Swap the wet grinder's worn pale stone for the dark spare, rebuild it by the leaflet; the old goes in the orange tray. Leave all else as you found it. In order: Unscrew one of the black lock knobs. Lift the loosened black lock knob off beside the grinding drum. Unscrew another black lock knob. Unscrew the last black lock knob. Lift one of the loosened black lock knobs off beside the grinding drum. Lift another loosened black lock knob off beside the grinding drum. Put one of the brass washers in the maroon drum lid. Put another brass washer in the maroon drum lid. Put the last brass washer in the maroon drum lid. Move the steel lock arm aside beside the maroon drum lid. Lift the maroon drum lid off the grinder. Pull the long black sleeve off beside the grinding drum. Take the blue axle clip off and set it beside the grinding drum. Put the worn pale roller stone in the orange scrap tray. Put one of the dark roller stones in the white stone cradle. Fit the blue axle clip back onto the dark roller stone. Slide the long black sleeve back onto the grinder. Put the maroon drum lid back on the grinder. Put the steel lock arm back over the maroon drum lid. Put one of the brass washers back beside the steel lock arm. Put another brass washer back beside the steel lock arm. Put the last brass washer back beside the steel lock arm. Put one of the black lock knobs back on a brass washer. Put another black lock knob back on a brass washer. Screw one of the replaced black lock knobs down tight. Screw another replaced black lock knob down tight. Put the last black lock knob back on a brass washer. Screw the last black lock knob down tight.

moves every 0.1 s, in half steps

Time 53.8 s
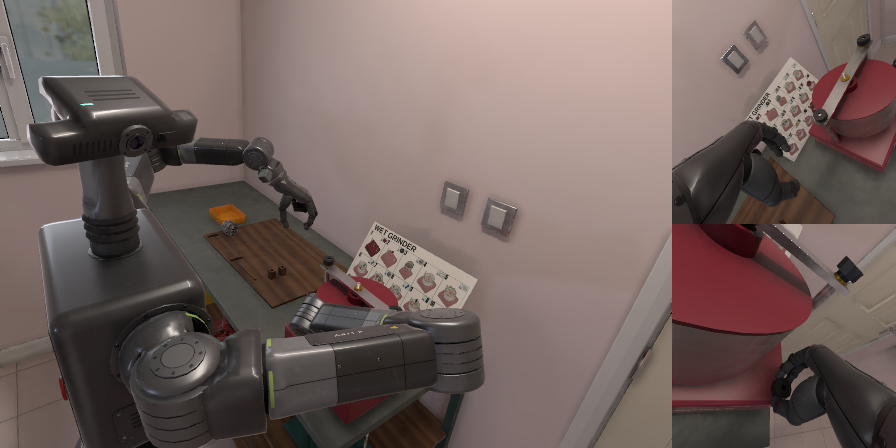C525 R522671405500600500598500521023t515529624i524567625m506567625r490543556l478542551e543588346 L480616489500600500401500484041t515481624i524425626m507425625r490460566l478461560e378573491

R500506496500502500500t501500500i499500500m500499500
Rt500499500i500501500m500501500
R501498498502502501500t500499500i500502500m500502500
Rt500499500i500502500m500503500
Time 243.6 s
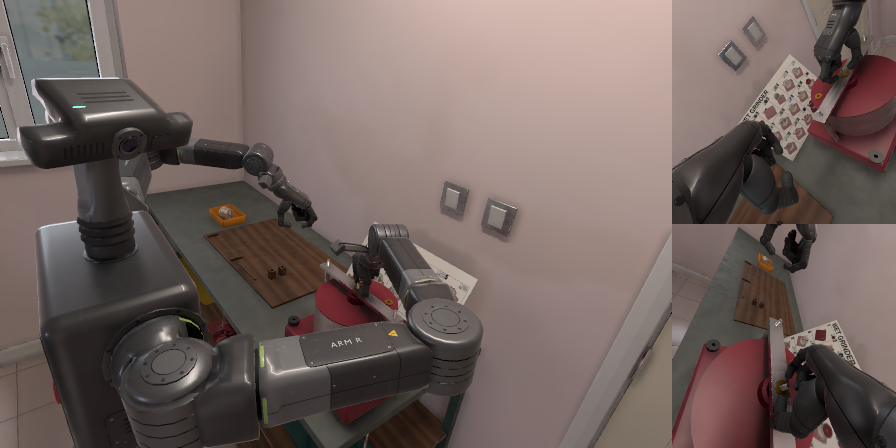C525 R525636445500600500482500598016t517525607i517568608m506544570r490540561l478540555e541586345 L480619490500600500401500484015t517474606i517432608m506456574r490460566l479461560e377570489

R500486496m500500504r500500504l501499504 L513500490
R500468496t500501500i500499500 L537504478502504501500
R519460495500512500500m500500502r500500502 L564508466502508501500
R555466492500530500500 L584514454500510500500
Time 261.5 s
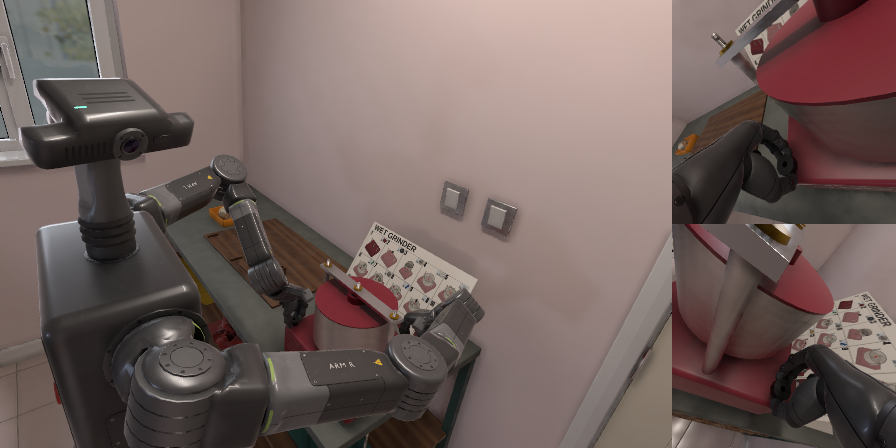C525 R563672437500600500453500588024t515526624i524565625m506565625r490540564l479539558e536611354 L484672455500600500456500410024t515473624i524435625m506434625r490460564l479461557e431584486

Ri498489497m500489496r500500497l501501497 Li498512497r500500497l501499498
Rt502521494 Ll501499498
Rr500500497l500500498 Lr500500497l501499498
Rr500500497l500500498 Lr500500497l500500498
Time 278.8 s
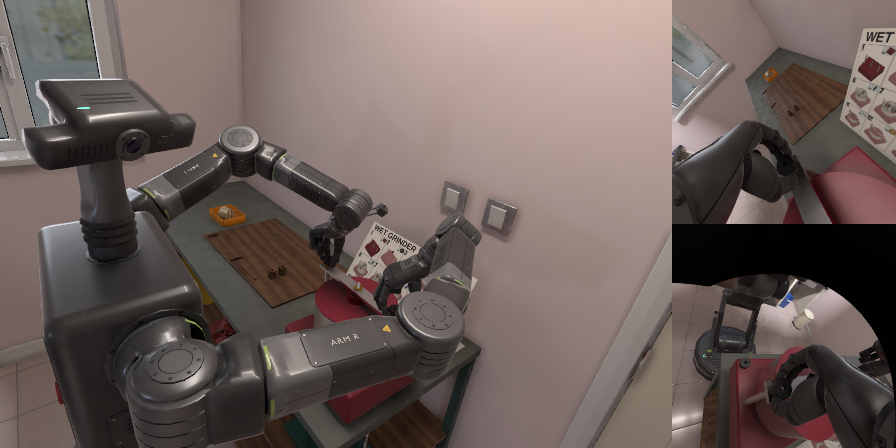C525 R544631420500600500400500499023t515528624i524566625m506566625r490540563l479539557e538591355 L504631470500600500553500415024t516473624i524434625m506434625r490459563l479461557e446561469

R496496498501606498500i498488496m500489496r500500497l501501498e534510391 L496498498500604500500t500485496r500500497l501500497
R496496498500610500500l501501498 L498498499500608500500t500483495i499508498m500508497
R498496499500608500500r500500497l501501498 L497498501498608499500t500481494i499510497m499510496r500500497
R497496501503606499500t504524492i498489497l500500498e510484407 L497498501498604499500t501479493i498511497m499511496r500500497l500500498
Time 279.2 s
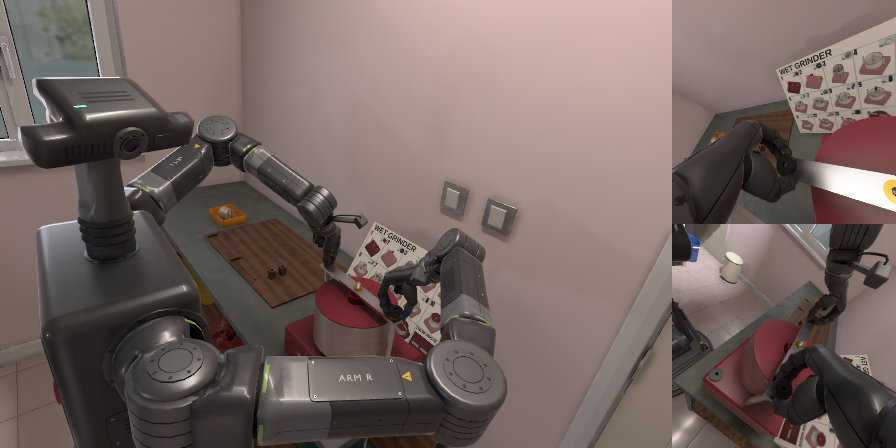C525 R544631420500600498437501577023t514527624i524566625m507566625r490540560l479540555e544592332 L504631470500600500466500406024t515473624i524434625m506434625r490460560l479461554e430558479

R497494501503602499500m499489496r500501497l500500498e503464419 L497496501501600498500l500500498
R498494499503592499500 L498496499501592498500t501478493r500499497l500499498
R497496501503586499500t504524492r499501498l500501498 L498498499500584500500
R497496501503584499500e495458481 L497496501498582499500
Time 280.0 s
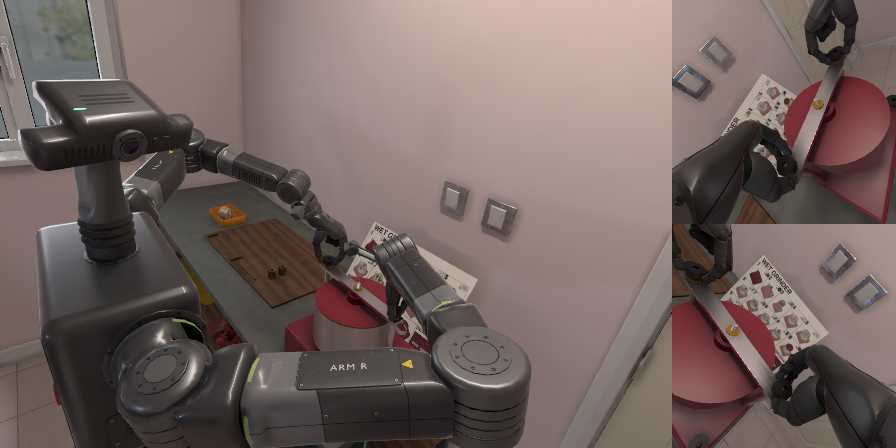C525 R543631420500600500556500583023t514527624i524566625m506565625r490542556l478542551e543577320 L504631470500600500400500504024t515473624i523434625m505434625r490458556l479459551e405569490

R498496499500572500500 L498498499501574498500t500483495i500508498m501507497
R498496499498576499500e493478564 L498498499501578498500t499485496i500507498
R497494501498578499500 L498496499500578500500t500482495i499507498
R498494499498586499500 L498498499500584500500t500480494i498509497m499509497
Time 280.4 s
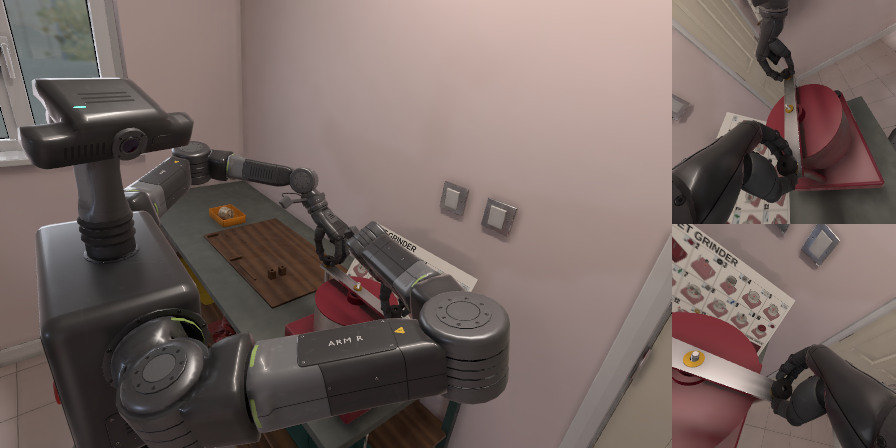C525 R543631420500600500589500546023t514527624i524566625m506565625r490542556l478542551e542573332 L504631470500600500414500552024t515473624i524435625m507434625r490457556l478458550e408578492

R498496499498598499500e480486591 L498498499500596500500t500478493i498510497m499510496
R498496499498604499500 L498496499502606501500
R498496499498608499500e462476597 L499498497502608501500e602516468
R498496499498612499500e447452597 L501498498502612501500m500511496
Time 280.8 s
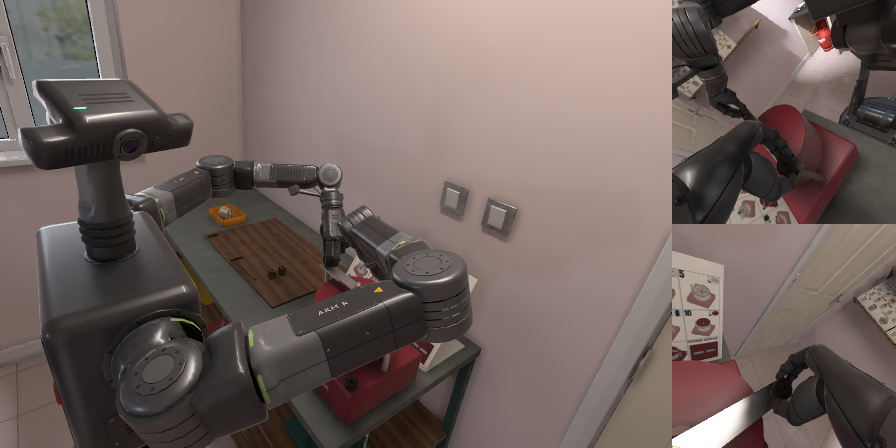C525 R543631420500600500592500461023t514528624i524566625m506565625r490542556l478542551e537570351 L504631470501600500484500599024t515473624i524434625m506434625r490457556l478458550e425584489

R498494499498610499500t505524492r500501499e448468589 L499496497502612501500
R498494499498588499500t503513497i499494498m500494498r500501500e463494563 L499496497501588503500t500488497i499506498m500506498
R498494499500548500500t500501500i500499500m500499500r500499500 L500496496503548503500t500499500i500501500m500501500
R498494499500514500500t500499500i500501500m500501500r500499500 Lt500501500i500499500m500499500
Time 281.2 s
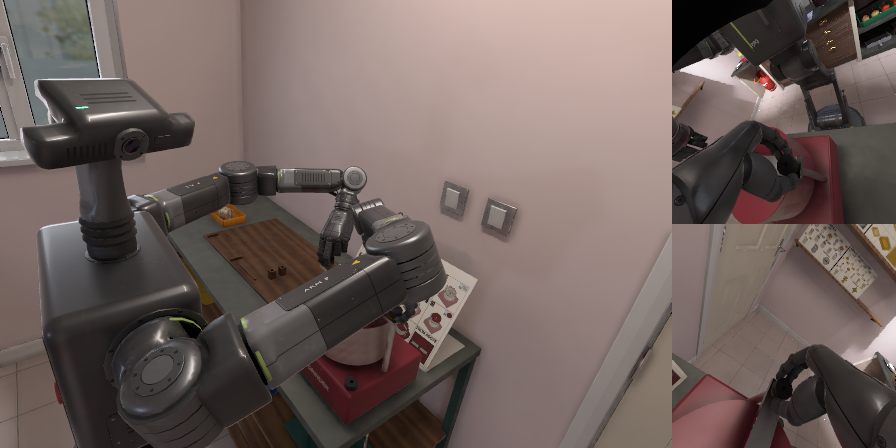C525 R544631420501600500562500421025t513526625i524567626m506567626r490542556l478542551e529566364 L504631470501600499535500594026t516474625i524433625m506433625r490457556l478458550e441585480

Rt501498500i500501500 L497496497504504502500t499501500i500499500m500498500
R496496498499480502500t501498500i500502500m500501500 L496498498502480501500t499501500i500498500m500498500
R497498497499436502500t501498500i500502500m500502500e513480464 L498498499502436501500t499502500i500497500m500497500
R499498497500402500500t501494500i500506500m500506500r500500503l500499501 L496498498500402500500t499505500i500495500m500495500r500501502l500501501
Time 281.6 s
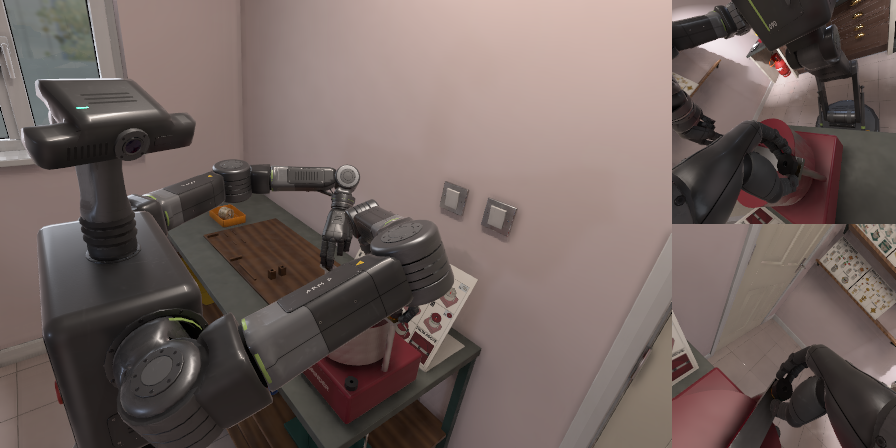C525 R544631420500600500583500445030t514524625i524569626m506569626r490542556l478542551e530564360 L505631470500600501504499600031t515476625i524430625m506430625r490457556l478458550e436585483

R497496497500390500500t501495500i500505500m501506499r500499503l501498505e525476424 L496496498500390500500i500495500r500502506l501502505e399492547
R497496497500392500500m501503500r500499507l500499504 L497498497500392500500t500503500i500497500r500502504l500502504
R500498496499394502500t500499500l501498504e527498412 L499498497501392498500r500503504l501501506
R502500496499400502500r500500503l501498503 L500498496499398497500r500502504l500501504e420462515
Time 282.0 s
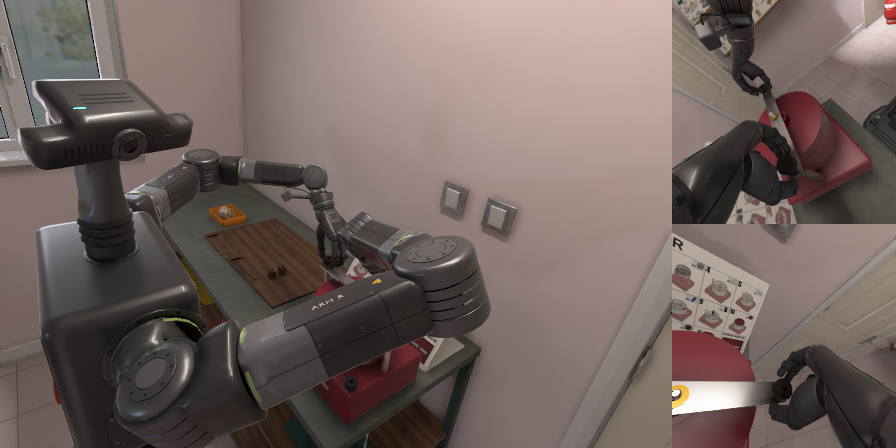C525 R543631420500600499597500523039t515520625i524574626m506573626r490541563l479540556e536561342 L504631470500600501430499571038t515480625i524427625m506427625r490460561l479461556e415582492

R502500496502412501500r500500502l501498503 L500496496499410497500l501500504
R500500496502420501500r500500502l500500502 L499498497500418500500l500500502
R501498498502422501500e513520436 L499498497500422500500r500500502e478450491
R501498498500426500500r500500502l500500501e506510448 L499498497501426498500l500500501
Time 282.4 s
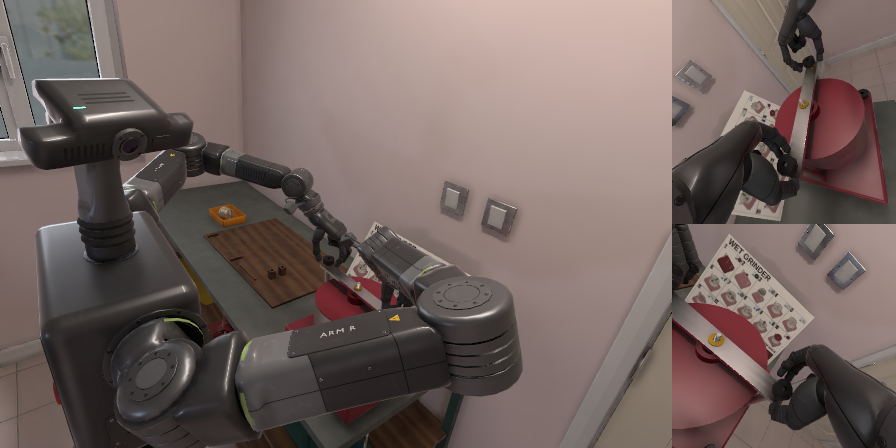C525 R543631420501600499566500575039t515520625i524574626m507573626r490541565l479539558e540564327 L504631470500600500402500518038t515480625i524427625m506427625r490461565l478461559e406572491

R501498498500430500500l500500501 L499498497501428498500
R501498498501432503500e507520468 L499498497500430500500r500499501e513470488
R501500498501430503500 L498498499500428500500e521498496
R501498498502430501500 L500496500501426498500e530520501
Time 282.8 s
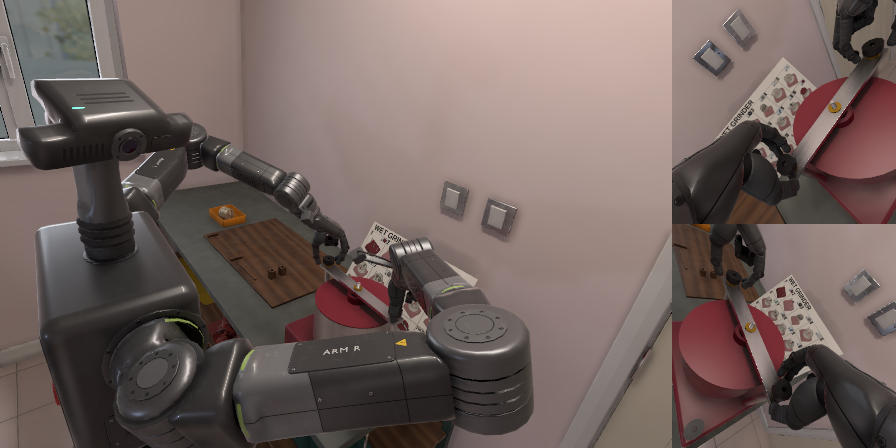C525 R543631420500600499519500598039t515520625i524574626m507573626r490540566l478539559e541568319 L504631470500600500406500465038t515480625i524427625m506427625r490460566l479461560e408566489

R500498500500428500500e517572496 L500498500501426498500
R498498499500422500500e519594512 L501498498500424500500
R500500496499420502500e514594529 L499498497500420500500
R502498496500412500500 L499498497500410500500
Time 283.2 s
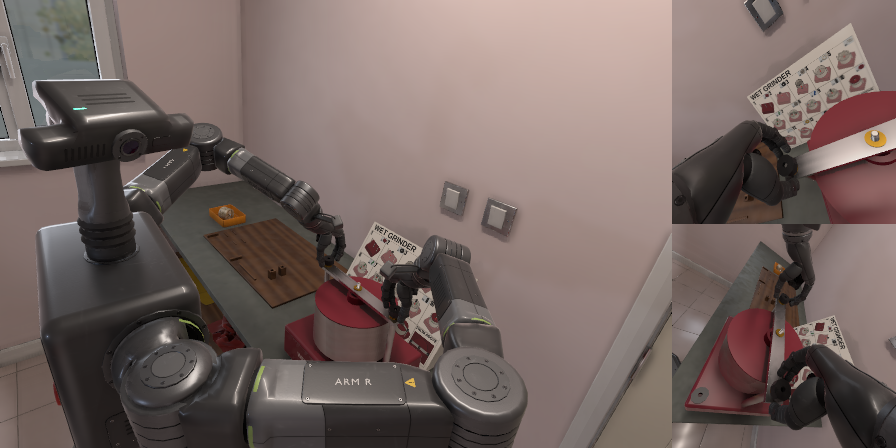C525 R544631420500600499461501592039t515520625i524574626m506573626r490540566l478539559e544586322 L504631470501600500442501418038t515480625i524427625m506427625r490460566l479461560e419565486

R499500497500400500500t500501500i500498500m500498500e500548580 L498498499499398502500t500498500m500501500
R497498501500392500500t500506500i500494500m500494500 L496498498499392502500t500494500i500505500m500505500
R495500502500388500500 L496498498499390502500
R495498502499388497500t500505500i500494500m500494500 L496500498499390502500t500494500i500505500m500505500e580496446
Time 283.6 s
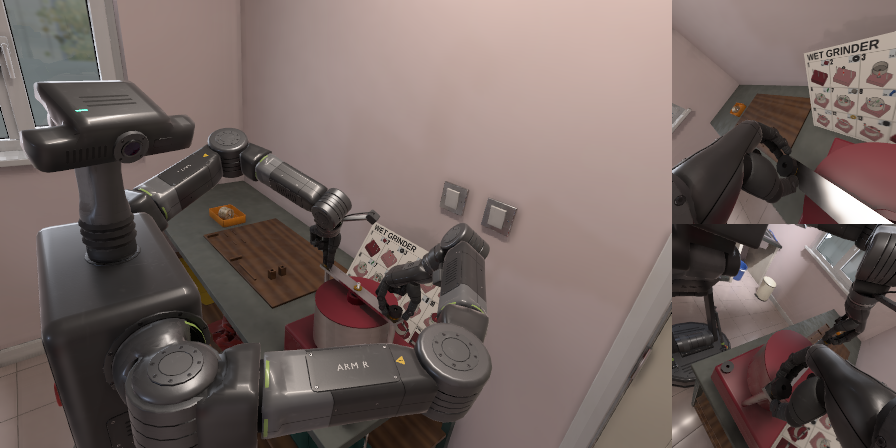C525 R544631420500600501406499534029t515525625i524568626m506568626r490540566l478539559e543593341 L505631470501600500520500402030t515476625i524431625m506431625r490460566l479461560e437565478

R496498500499388497500t500505500i500494500m500494500 L494500498499388502500t500499500i500505500m500505500e573480437
R496496498498420499500t500500499i500494500m500494500 L496496498500418500500i500505500m500505500e549486453
R496496498496464498500t500506499i499497499m500497499 L497496497500464500500i500505500m500500499
Rt500515496i499494498m500494497r500500498l500501498 Lt501492498i499502499m500503498
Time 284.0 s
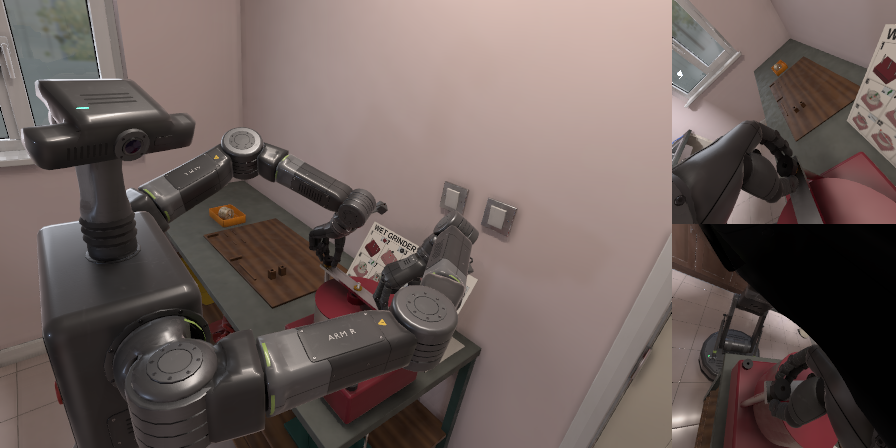C525 R543631420499600500401499487026t516524625i524566626m506565626r490540566l478539559e537590358 L504631470500600501563500422027t515476625i524435626m506433625r490460566l479461560e447562469

Rt500519495i498493497m500493496r500500497l501500497 Lt502483495i499505498m500506497r500500498l500500498
R499496497l501501497 Lt502481495i498506498m500508498r500500497l501500497
Ri499491498m499491497r500500497l501501497 Li499508498
Rr500500497 Lt501484496r500500497l501499497
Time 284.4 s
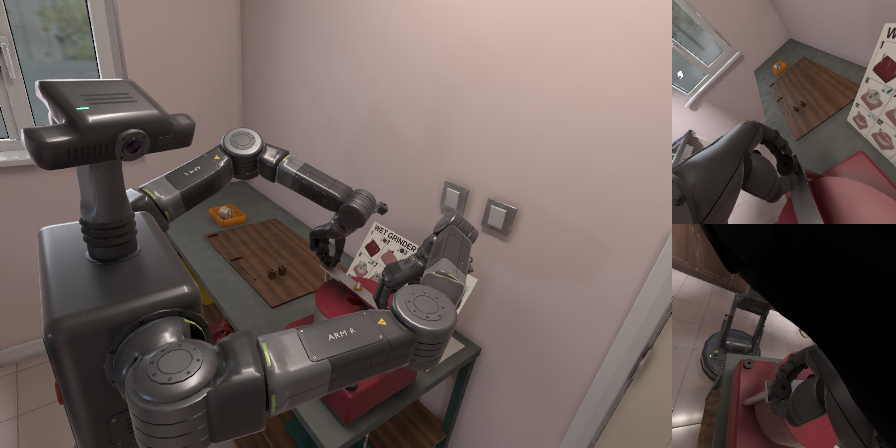C525 R543631420500600499401500488024t515526624i524566626m506565626r490541562l479540555e536590358 L504631470500600501562500422024t515473624i524434625m506434625r490460563l479461557e447562469

R497494497501500498500l500500498 Lr500500497
Rr500500497l500500498 L496496498l500500498
Lt501483495m500508497r500500497l500500498
Rr500501497l500501498
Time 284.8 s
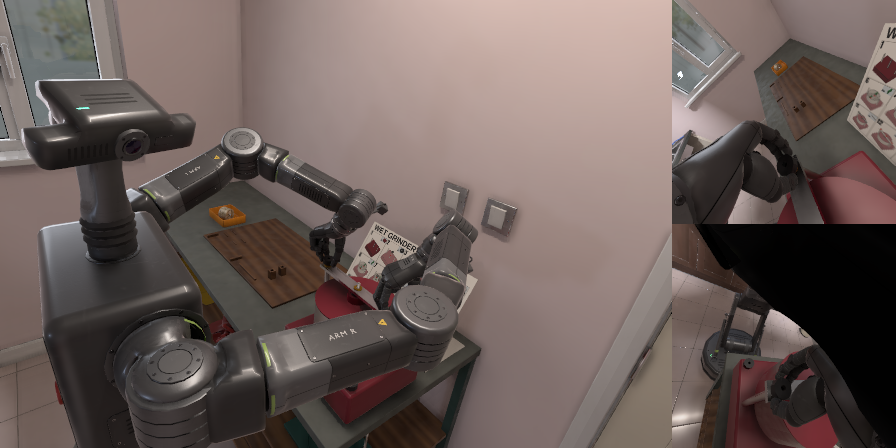C525 R543631420500600500401500488024t515526624i524565626m506565626r491541559l479540553e537590358 L504631470500600500562500422024t515473624i524434625m507434625r490460560l479460554e447562469

Rl500501498 Lt501482495i498509497r500499497l500499498
R497494497500510500500t501519495i498490497m500490496r499501498 L496496498500510500500
R497494497500550500500t501522493i498489496m500489495l500501499 L496498498500550500500t501481495l500499498
R497494497501590498500t502524493i498488496m500488495r499501499e533510410 L496496498500590500500t501479493i498510497m499509496r499499498e448478531
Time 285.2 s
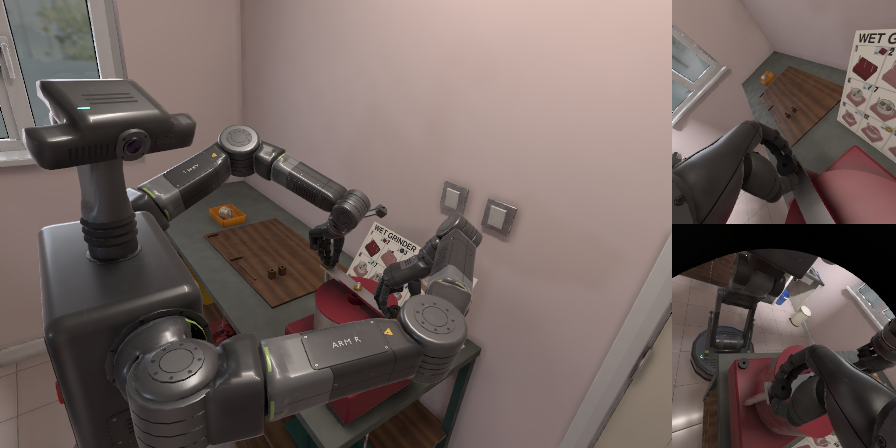C525 R544631420500600499401500513023t514527624i524565626m506565626r490542557l478542551e539591354 L504631470500600500541500409024t516473624i524435625m506435625r490459558l479459552e445561470

R497494497501610498500 L496496498500608500500
R498494499503612499500r500501499e524502389 L496498498500610500500t501477493i498511497m499510496l500499499e423486544
R498494499502608501500t505523493r500501499 L496496498500608500500r500498499
R496494498502606501500 L496496498500606500500e412508546
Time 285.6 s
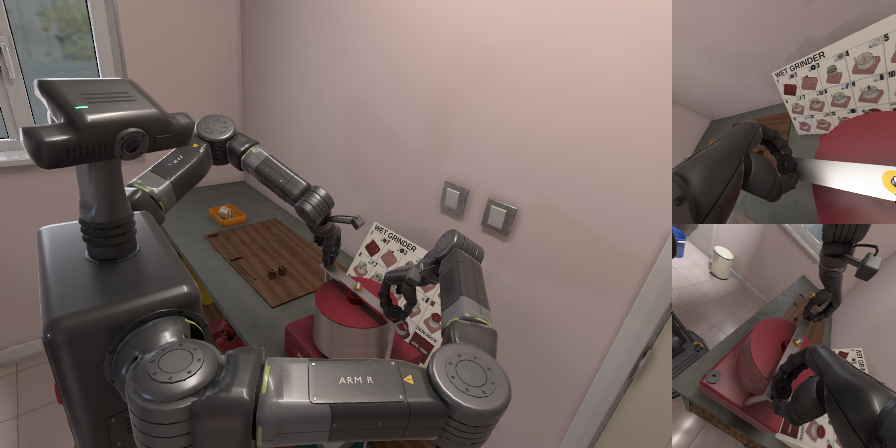C525 R544631420500600499442501582023t513527624i525565625m506565626r490543556l478542551e544592330 L504631470499600500460500408023t517472624i524434625m505435625r490458556l478458551e429558479

R496494498503598499500e501466429 L496496498499596497500
R496494498503588499500 L496496498499588497500t499479493m501510496
R496494498503584499500 L498496499500586500500
R496494498501584498500e495460485 L498496499500584500500
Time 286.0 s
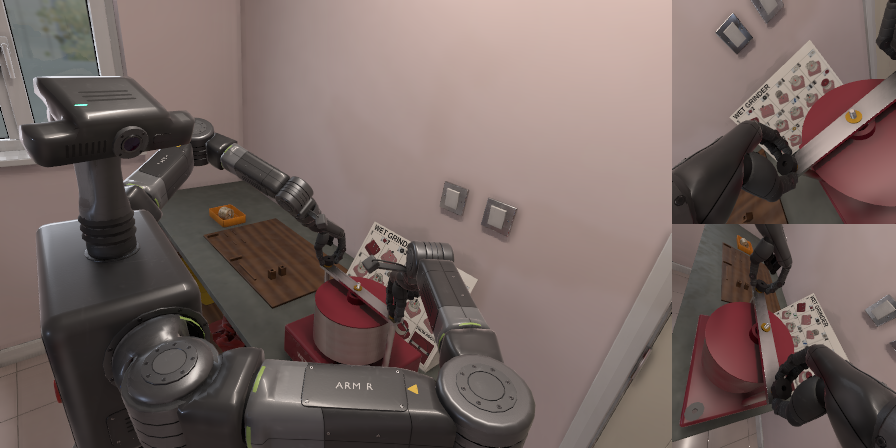C525 R544631420500600499498501600023t513527624i525565625m506565626r490543556l478542551e544585318 L504631470499600501416500446023t517472624i524434625m506434625r490457556l478458551e413562487

R496494498500582500500e493450506 L496496498498582499500e452526517
R496494498500580500500 L496496498498578499500
R496494498501574498500t506523493i497488496 L498496499499574497500
R496494498501572498500 L499496497498572499500
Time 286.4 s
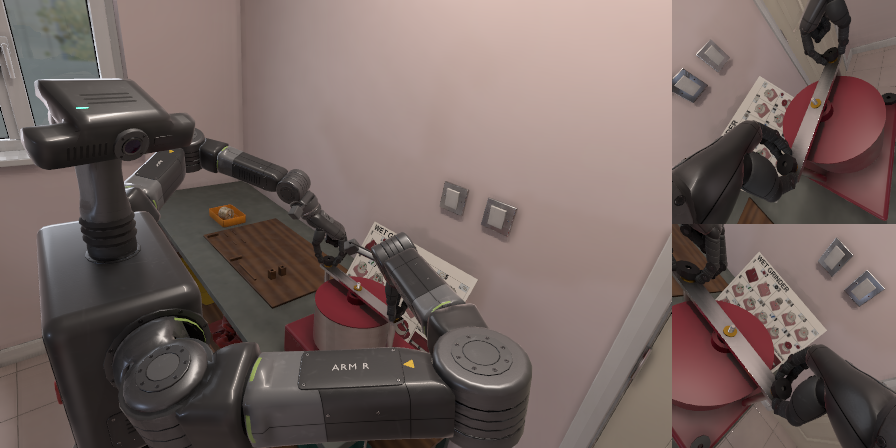C525 R544631420500600500560500580023t514527624i524565626m506565626r490543556l478542551e543577320 L504631470500600500400500509023t516472624i524434625m506434625r490457556l478458551e405568490

R496494498501574498500e495478554 L497496497500574500500
R497494501499576497500 L497496497500576500500
R496494500498578499500 L497496497500580500500
R496494500500588500500e483480584 L499496497500588500500t499479493
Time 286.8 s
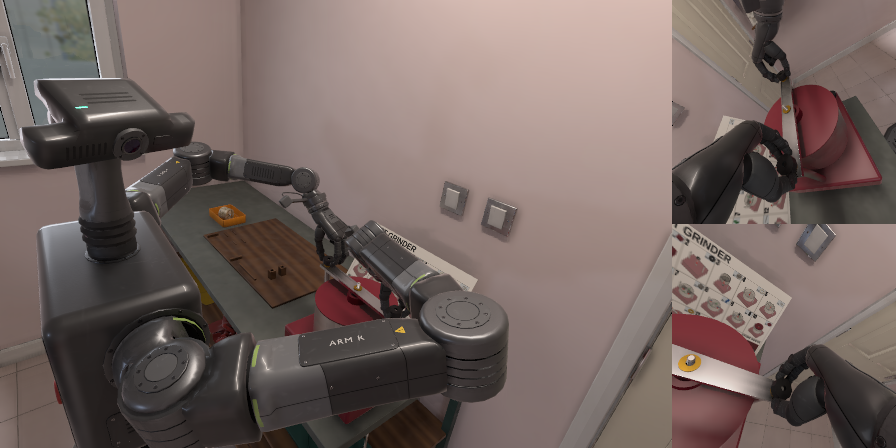C525 R544631420499600500594501533023t514527624i524565626m506565626r490543556l478542551e542574333 L504631470500600500422499563023t515472624i524434625m506434625r490457556l478458551e409578492

R498494499499600497500 L499496497500600500500
R498494499498606499500e472492599 L497496497500606500500e592524477
R496494500498608499500e459472600 L499496497500608500500
R496494498498608499500e447452593 L499496497500608500500
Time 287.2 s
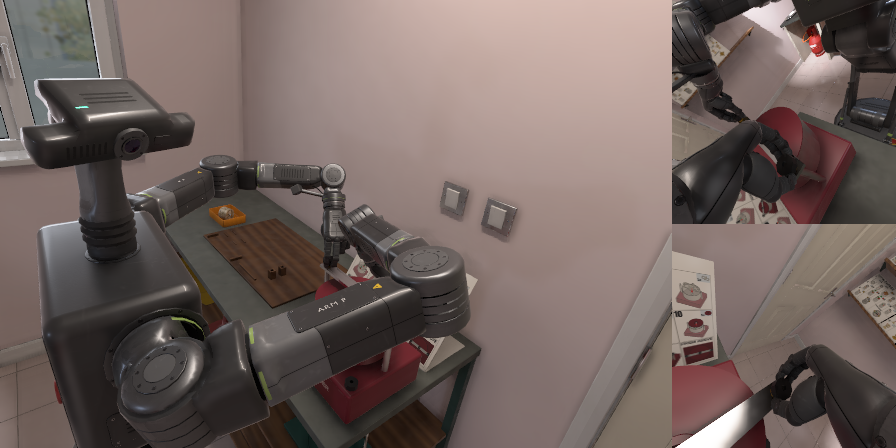C525 R543631420500600500590500456023t514527624i524565625m506565626r490543556l478542551e536569352 L504631470500600500490500600023t514472624i524434625m506434625r490457556l478458551e427584488

R498494499499608497500t505521493i498489496m500489495e451474584 L497496497503608499500t501481495i498510497
R498492499499578497500t502510498i499495499m500495498e467496560 L497496497502578501500t500491498i499505499m500505499
R498492499500536500500t500499500i500501500m500501500e484500528 L498496495502536501500t500500499i500499500m500499500
R498492499500510500500 L497496497t500500499
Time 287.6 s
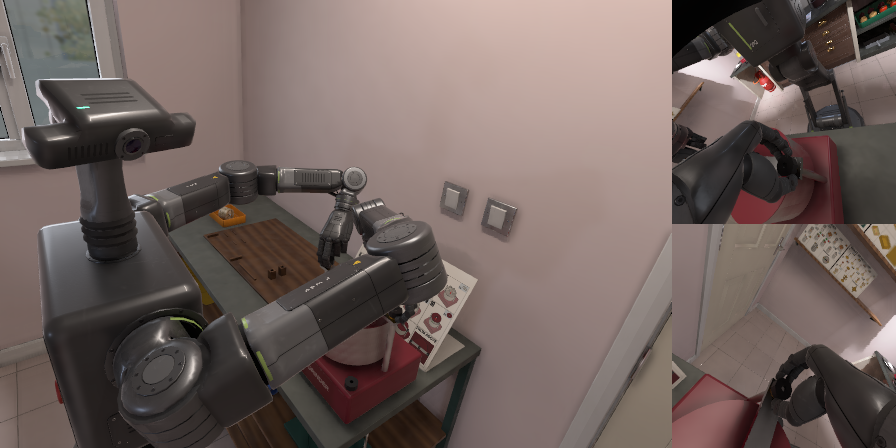C525 R543631420500600500562500421025t513526625i524566626m505566626r490543556l478542551e529566364 L504631470501600499535501594025t515474624i524434625m506434625r490457556l478458551e441584480

R496494498500500500500t501498500i500501500m500501500 Lt499500500i500498500m500497500
R496498498500466500500t500498500i500502500m500501500 L498498499502466501500t499501500i500497500m500497500
R499498497500422500500t500496500i500503500m500503500 L498498499502422501500t500502500i500496500m500496500
R499498497500396500500t500495500i500506500m500507499r500500503l501498502e523474434 L496498498500396500500t500505500i500495500m500495500r500502504l501502503e407496548
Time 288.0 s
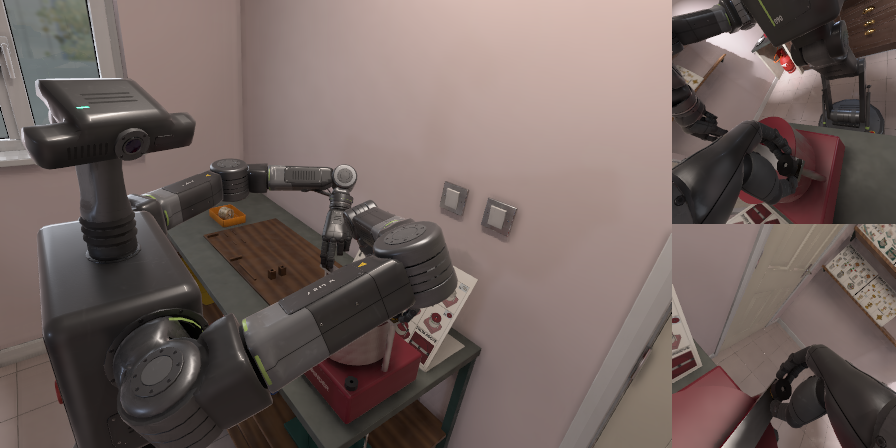C525 R544631420500600500586500450032t514523625i524569626m505569626r490543556l478542551e531564359 L504631470500600501499499600032t514477624i524430625m506430625r490457556l478458551e434585484

R496496498500390500500t501496500m501506499r500499504l500499503 L496498498500390500500t501504500i500496500l500501503
R497498497500392500500t501498500i500503500m501503499r500498507l501498506 L496498498500390500500t501502500r500502507l500501504
R500500496500396500500l500499505e528502410 L499496497499392497500r500500504l500501502e408476523
R502498496500404500500r500500503l500500503 L502498496499400497500r500500503l501503504e426456511
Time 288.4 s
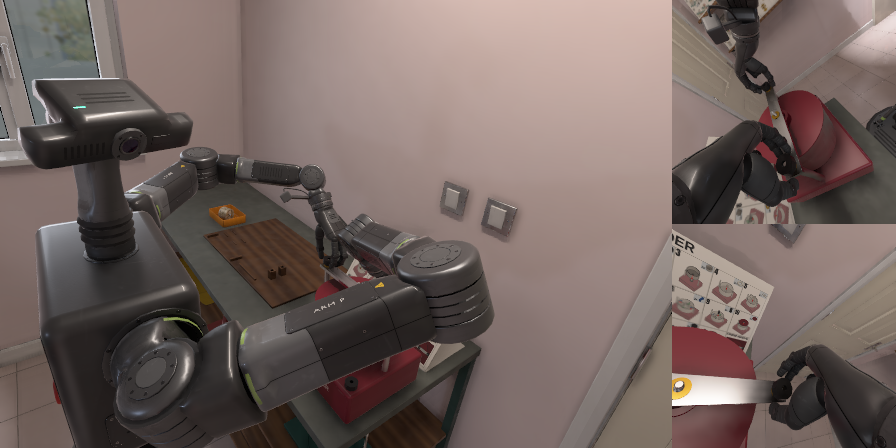C525 R543631420501600499596500528039t515520625i524574626m506574625r490541563l478539557e537561341 L504631470499600501427499568038t515480624i524427625m506427625r490459562l478460555e413581492

R502498496500416500500r500500502l500500502 L502498496499414497500r500500502l501502503
R502500496501422503500r500500502 L499498497501420498500r500500502l501501503
R501500498501426503500l501499502e512520440 L499496497501426498500r500500502e479446489
R501498498502430501500e504508452 L499496497499428497500r500500502
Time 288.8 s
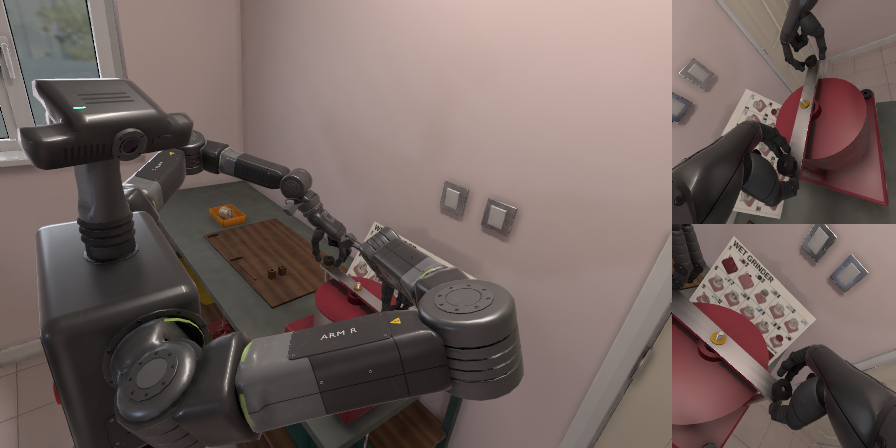C525 R543631420500600499569500572039t515520625i524574626m506574625r490541565l478539559e540565326 L504631470500600501402500522038t515480624i524427625m506427625r490459564l479462558e405570491

R502498496502432501500r500499501 L499498497500430500500l500499501e505460487
R502498496499432502500 L499498497500430500500r500501501e516486493
R501500498499430502500 L498500499500428500500e522510500
R500498500502428501500e513550488 L500498500500428500500e532522500
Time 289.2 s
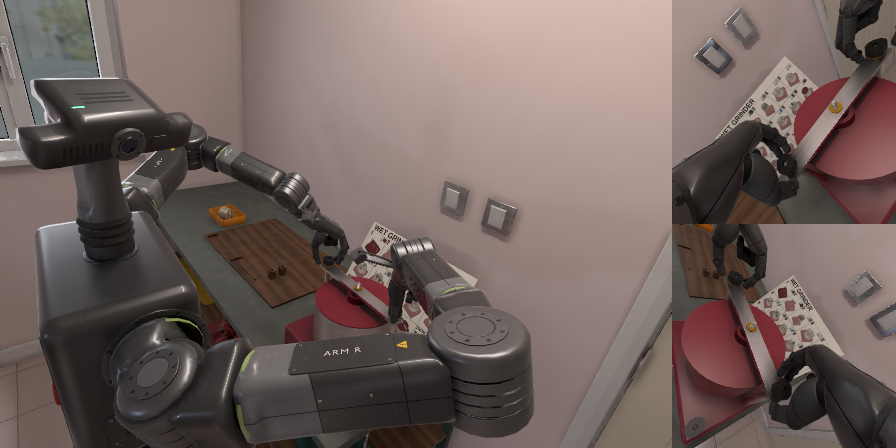C525 R543631420500600499517501599039t515520625i524574626m506574625r490540566l479539559e541569319 L504631470500600500407500463038t515480624i524427625m506427625r490460566l479461559e408566489

R500498500502424501500e518580499 L500498500500422500500
R498498499500418500500e517596516 L499496497500418500500
R499500497500414500500e513594538 L500496496500414500500
R500502496500406500500 L499500497500406500500
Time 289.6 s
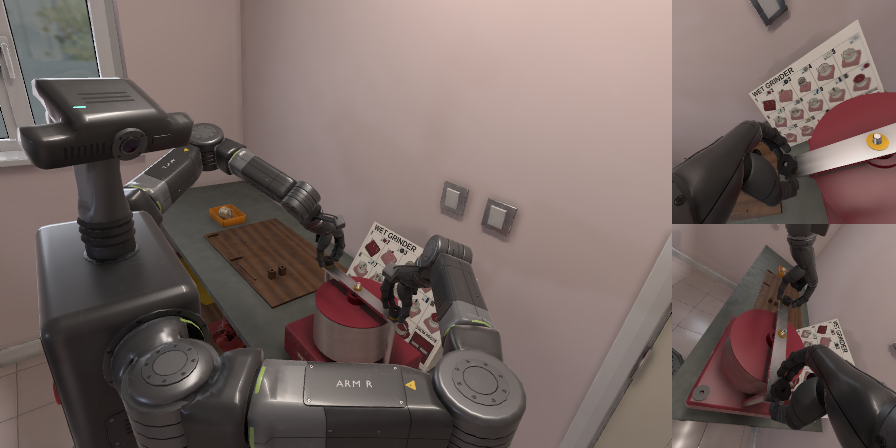C525 R543631420500600499456501590039t515520625i524574626m506574625r490540566l479539559e544587322 L504631470501600500446500416038t515480624i524427625m506427625r490460566l479461559e419565486

R499500497500394500500t500503500i500496500m500498500 L498498499500394500500t500498500i500503500m500502500
R497496501500388500500t500506500i500493500m500495500 L496498500499388502500t500495500i500505500m500505500
R495498502500388500500 L496500500499388502500i500505500e587506451
R497498503498390499500t500505500i500493500m500495500 L496500498499390502500t500496500i500506500m500505500e579484439
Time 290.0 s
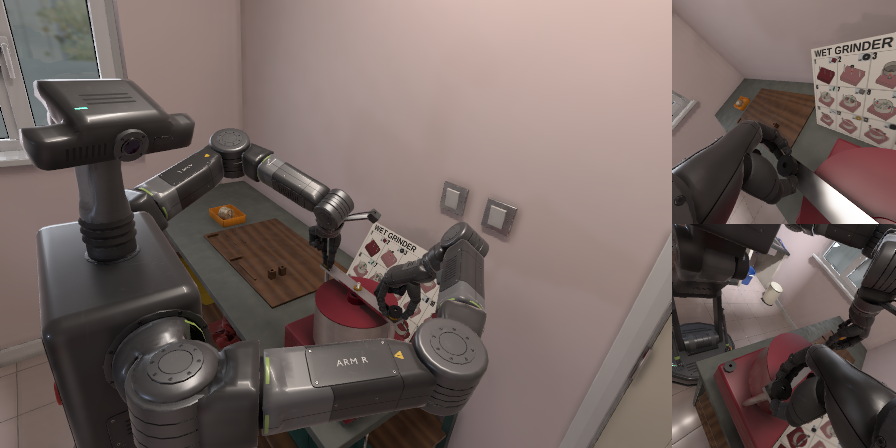C525 R544631420499600500404499529028t515525625i524567626m506569625r490540566l479539559e542592343 L504631470501600500526500403029t515476624i524432625m506431625r490460566l479461559e438565477

R497496501499396497500t500505500i500493499m500495500 L495498496499396502500t500496500i500505500m500505500e568480439
R496494498499430497500t500499500i499498499m500495500 L497494497499430502500t500501500i500506500
Ri499499499m500495500 L497496497499472502500t501500500i499501500m501500500
Rt500503499i499497499m500499500 Lt501492498i499505498m500504498r500500499
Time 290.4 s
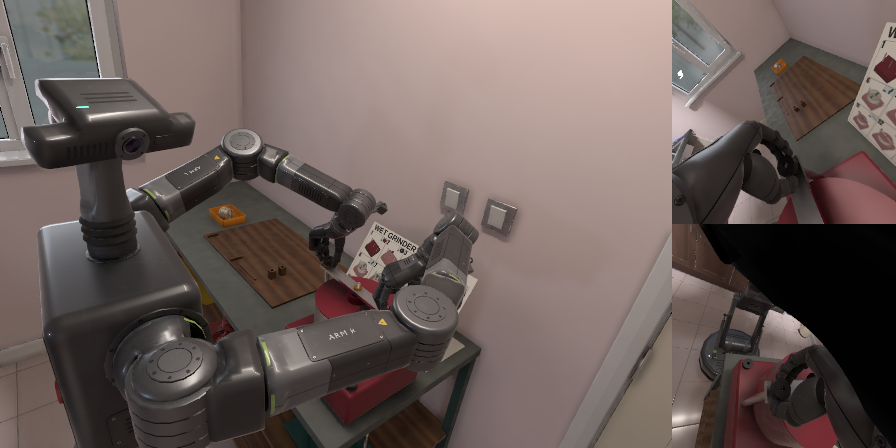C525 R543631420499600500401499488027t515524625i524566626m506565626r490540566l479539559e537590358 L504631470500600500563500422028t515477624i524435626m507433625r490460566l479461559e447563469

R499496497499504497500t501513498i499492499m500497499r500500499l500500499 L497498497500506500500t502482495i498507497m499507497r500500497l500500497
R499498497499542497500t501521495i499489498m500494497r500500497l500500497 L499498497500542500500t501482495i499508497
R499498497499586497500t502526492i498486496m499490495l501500497 L498498499500584500500t501482495i499509497m499507497r500500497l501500497e455476525
R497498497501604498500r500500497 L496498498500606500500r500500497l501499498
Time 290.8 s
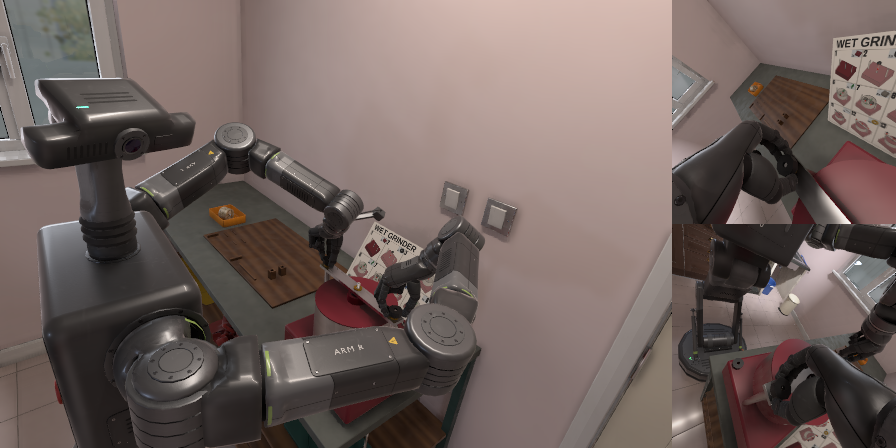C525 R544631420501600499404501530023t513527624i524565626m506565625r490540563l479539557e540592349 L504631470500600500525500403024t515474624i524435625m505434624r490460563l479461556e442560472

R497498497502610501500t505525492i498485495m499489495r500500497l501501497e527508388 L496496498500610500500t501482495i498510497m500508497r500500497l501499498
R499496497502610501500m500489496 L498496499500608500500t501479494i498511497m500509497r500500497l500500498
R496496498501608498500r500500497 L496498498501606498500i498512497r500500497l500500498
R496496498503598499500r500501497l500500498 L496496498499598497500l500500498
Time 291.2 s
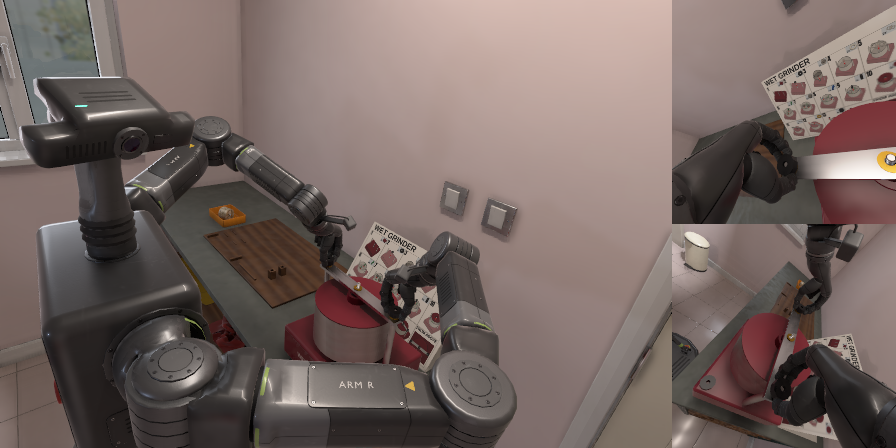C525 R544631420501600499455502590023t513527625i525564626m506565625r490540560l479540554e544592327 L504631470500600501447500415024t516473624i524434625m505434625r490460559l479460554e425559482

R496496498503592499500e498454443 L496496498498590499500t500480494r500499498l500499498
R496496498502586501500 L498498499500584500500
R494496498502584501500t507525492r500501498l500501498 L496498498500584500500e443524522
R496496498501582498500 L496498498498582499500m500510496r499499499l500499499
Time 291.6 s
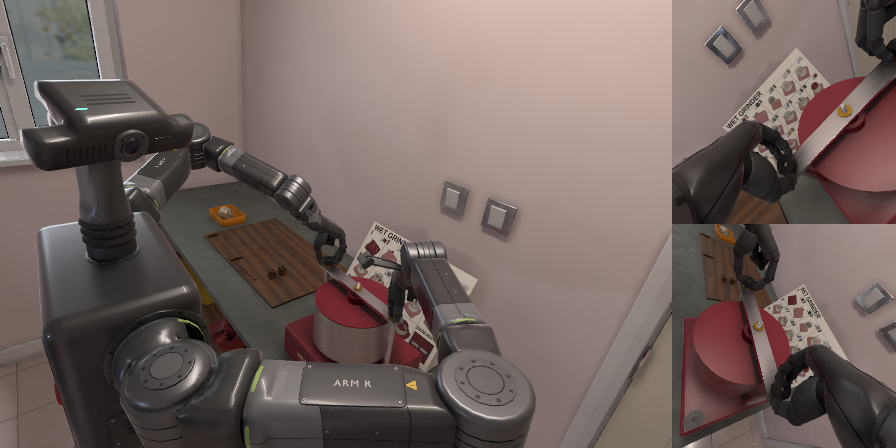C525 R544631420500600499518501598023t513527625i525564626m506565625r490541557l479540552e544583318 L504631470499600501407500464024t514473624i524434626m505434625r490459558l479459552e410565489

R496496498501580498500e496462516 L496498498498578499500
R494496498501576498500t507525492r499501499l500501499 L496496498498574499500
R494496500501572498500 L498498499498572499500r500499499
R494496500500572500500 L499498497498572499500
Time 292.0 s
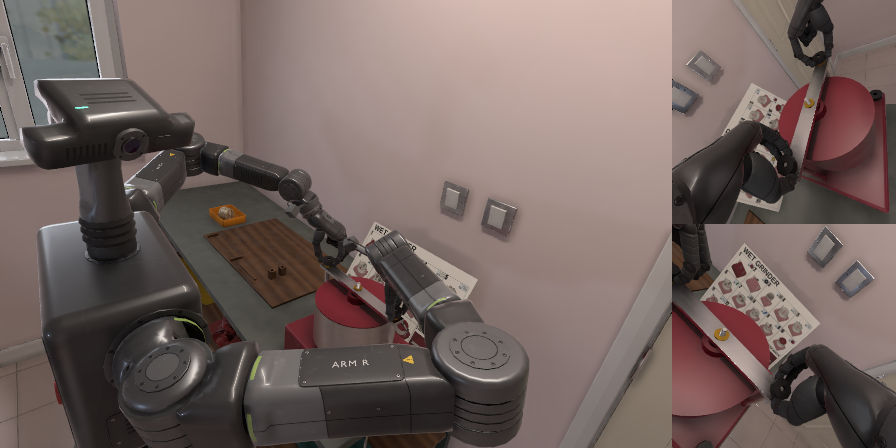C525 R544631420500600500568500573023t514527625i525565626m506564625r490542556l478541551e543577322 L504631470500600501402500520023t514473624i524435626m505434625r490458557l478458551e405571491

R496496500498576499500e494478562 L496496498498574499500
R496496500499580497500 L496496498500578500500
R496496500499586497500 L496498498500586500500
R496496500501596498500e480488591 L497498497500598500500
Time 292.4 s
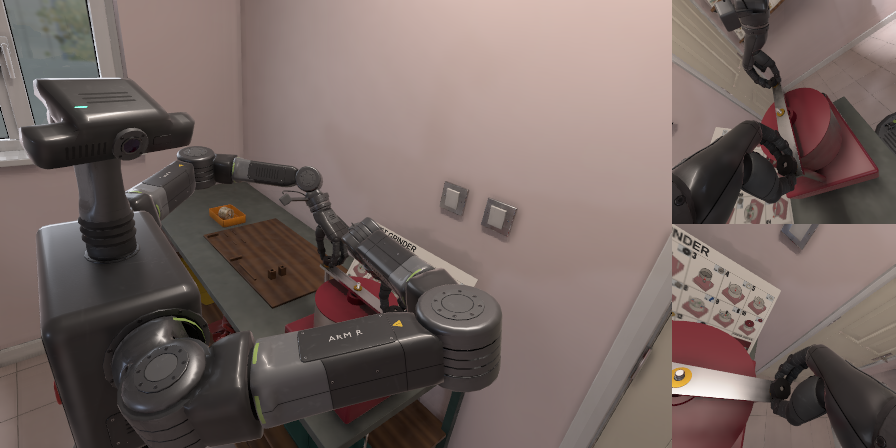C525 R544631419500600500596500528023t514527625i525565626m506564625r490542556l478542551e541574336 L504631470500600500425500566023t514473624i524435626m505434625r490458556l478458551e411581492

R495496502500604500500 L497496497500606500500
R495496502498608499500e461474601 L497496497502608501500e602514466
R497498501498610499500t508525491i497485495r500501499e447448597 L499498497502610501500
R497496501499610497500e446460590 L496498498502612501500
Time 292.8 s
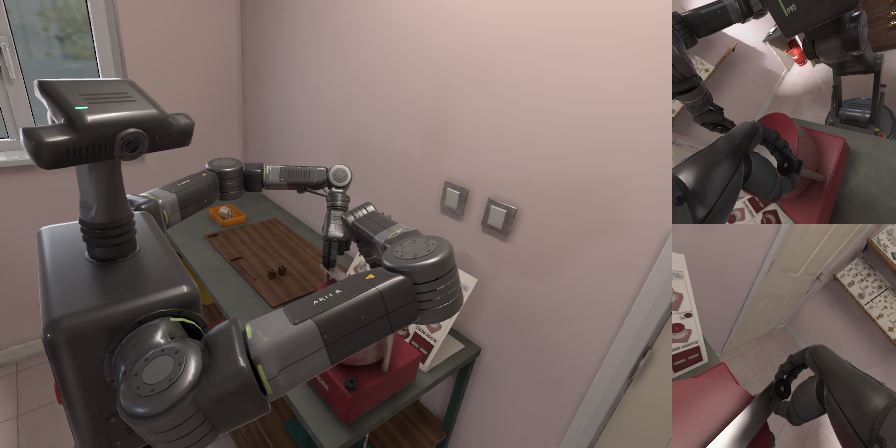C525 R543631419499600500581500442023t513527625i525565626m506565625r490542556l478542551e534567356 L504631470501600500508500600023t518474624i524435626m505436624r490458556l478458551e431585486

R497496501499584497500t505513497i498493498m500494498e459482563 L496496498502584501500t498489497i499506498m500504498
R497494501499542497500t500500501i500500501m500499500r500499500 L497496497501542503500t497500500i500501500m500499500
Rt501499500i500501500m499500500 Lt496501500i500499500m500498501
R498496499500504500500t502498500i500502500m500500499 Lt497501500i500498500m500497501
